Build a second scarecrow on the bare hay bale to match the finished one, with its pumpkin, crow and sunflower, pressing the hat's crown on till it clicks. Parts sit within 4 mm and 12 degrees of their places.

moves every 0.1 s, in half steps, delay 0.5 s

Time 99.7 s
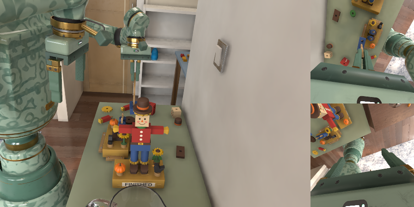C529 R452564375492600502487500401110e413523319 L486591460502599486401500490006e464568530

hold
L500498500
L495498495
L486496482
L478494468
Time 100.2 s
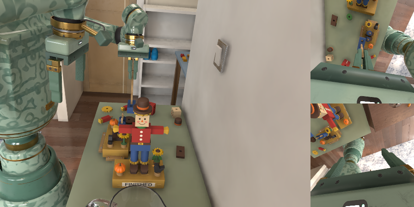C529 R452564375492600502487500401110e413523319 L484589458501599486400500495006e466566528

L469494455
L467498457
L476502470
L486508482
L495514493
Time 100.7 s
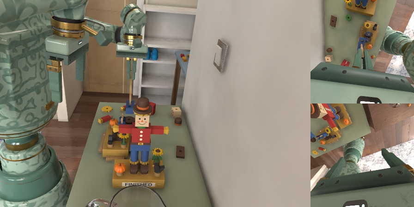C529 R452564375492600501487500401110e413523319 L483588455501599486400500495006e466566526

L498518498
L498522500
L498524500
L500522500
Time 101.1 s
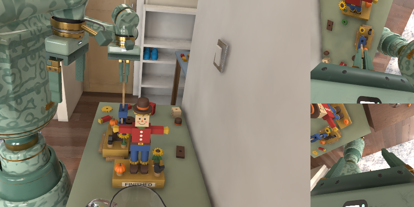C529 R452564375492600502487500401110e413523319 L477589447501599486400500495006e468564520

L500514500
L498504500
hold
hold
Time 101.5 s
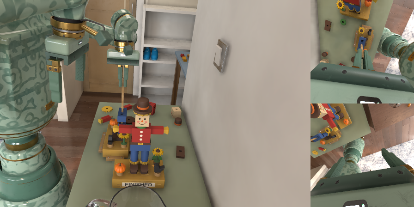C529 R452564375492600502487500401110e413523319 L477594447501599486400500495006e467569519

hold
L500500500500500500520
hold
hold
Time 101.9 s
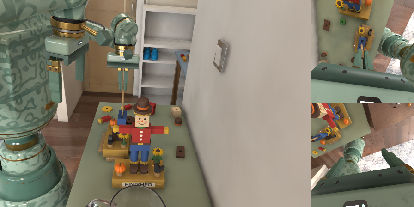C529 R452564375492600502487500401110e413523319 L477596447501599486400500495006e466570519

hold
L498492502
L499478504
L501462506
L503446507e513456502
